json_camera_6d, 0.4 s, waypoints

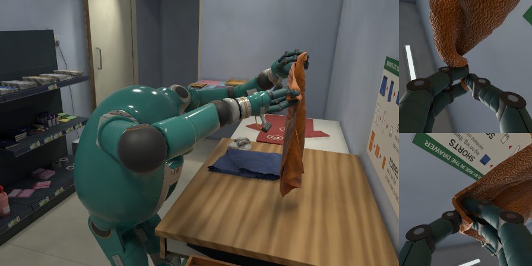R 267 -106 914, 94 -24 25, -13 41 90, 0, tips 0 -5 146, 12 5 147, -12 5 147. L 333 -244 1039, 31 -17 -93, 92 30 25, 0, tips 0 7 147, 12 -5 147, -12 -3 146. Base. Camera 1476, 3 -94 -33
{"right": {"position": [0.267, -0.106, 0.914], "rotation": [0.319, 0.879, -0.354, -0.130, 0.411, 0.902], "gripper": 0.000, "thumb": [0.000, -0.005, 0.146], "index": [0.012, 0.005, 0.147], "middle": [-0.012, 0.005, 0.147]}, "left": {"position": [0.333, -0.244, 1.039], "rotation": [-0.237, 0.938, -0.254, 0.919, 0.302, 0.254], "gripper": 0.000, "thumb": [0.000, 0.007, 0.147], "index": [0.012, -0.005, 0.147], "middle": [-0.012, -0.003, 0.146]}, "base": [0.000, 0.000, 0.000]}

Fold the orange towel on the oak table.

{"right": {"position": [0.265, -0.109, 0.911], "rotation": [0.321, 0.861, -0.395, -0.130, 0.453, 0.882], "gripper": 0.000, "thumb": [0.000, 0.022, 0.129], "index": [0.012, -0.017, 0.135], "middle": [-0.012, -0.014, 0.136]}, "left": {"position": [0.331, -0.245, 1.040], "rotation": [-0.284, 0.924, -0.257, 0.896, 0.351, 0.272], "gripper": 0.000, "thumb": [0.000, -0.022, 0.129], "index": [0.012, 0.016, 0.135], "middle": [-0.012, 0.014, 0.136]}, "base": [-0.001, 0.000, 0.000]}
